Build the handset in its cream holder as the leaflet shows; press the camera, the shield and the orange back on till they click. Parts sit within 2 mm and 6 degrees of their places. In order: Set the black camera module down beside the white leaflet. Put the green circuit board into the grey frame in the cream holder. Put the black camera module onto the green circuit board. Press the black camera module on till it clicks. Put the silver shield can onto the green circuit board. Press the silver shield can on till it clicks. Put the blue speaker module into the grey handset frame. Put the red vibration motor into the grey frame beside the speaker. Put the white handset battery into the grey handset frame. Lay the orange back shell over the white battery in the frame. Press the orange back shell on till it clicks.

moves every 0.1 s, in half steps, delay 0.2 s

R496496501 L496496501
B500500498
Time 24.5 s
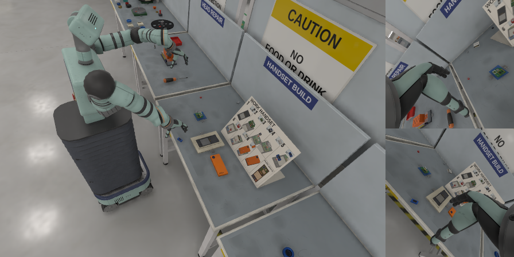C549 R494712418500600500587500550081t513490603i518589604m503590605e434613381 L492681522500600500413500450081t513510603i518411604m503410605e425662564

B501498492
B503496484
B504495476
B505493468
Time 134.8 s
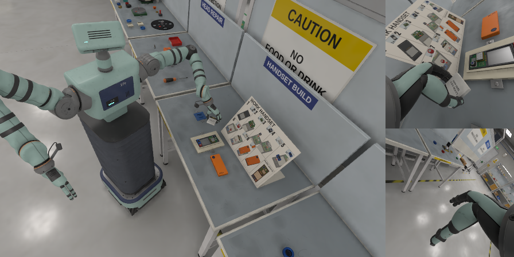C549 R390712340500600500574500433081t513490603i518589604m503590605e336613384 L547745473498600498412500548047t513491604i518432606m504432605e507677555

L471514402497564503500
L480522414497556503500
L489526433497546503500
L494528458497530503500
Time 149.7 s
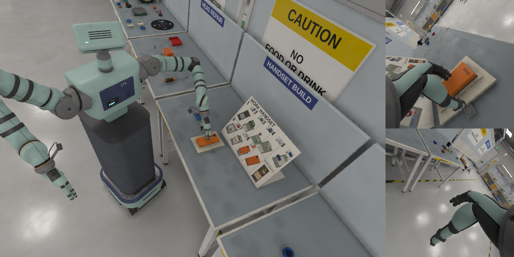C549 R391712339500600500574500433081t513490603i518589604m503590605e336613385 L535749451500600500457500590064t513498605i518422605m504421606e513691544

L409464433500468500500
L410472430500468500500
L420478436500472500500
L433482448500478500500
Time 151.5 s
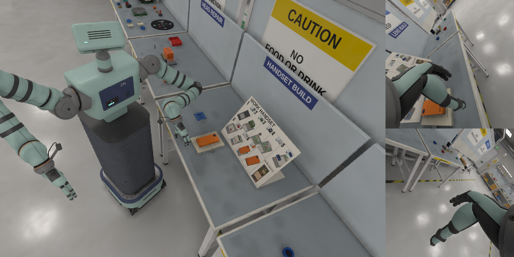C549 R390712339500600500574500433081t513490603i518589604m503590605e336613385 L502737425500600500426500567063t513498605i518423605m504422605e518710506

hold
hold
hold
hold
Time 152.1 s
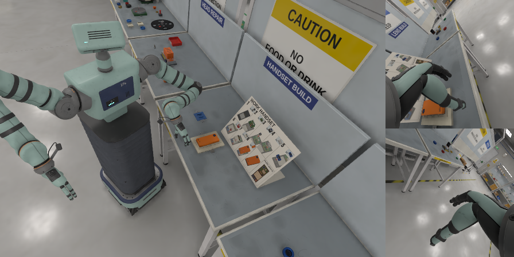C549 R390712339500600500574500433081t513490603i518589604m503590605e336613385 L501737425500600500426500567063t513498605i518423605m504422605e518710506

done
